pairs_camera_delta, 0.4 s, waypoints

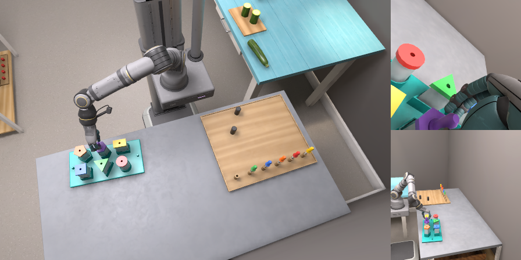R -414 59 1085, -6 43 90, -1 90 -43, 19, tips 13 22 104, 20 54 105, 6 55 105. Base. Camera 1988, 4 -41 -91

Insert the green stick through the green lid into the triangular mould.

position x=+41 y=-13 z=-41 grip=+24 thumb thumb_x=+0 thumb_y=-11 thumb_z=+0 index index_x=+0 index_y=+13 index_z=+0 middle middle_x=+0 middle_y=+13 middle_z=+0 | base forward=+0 left=+0 turn_left=+0.0
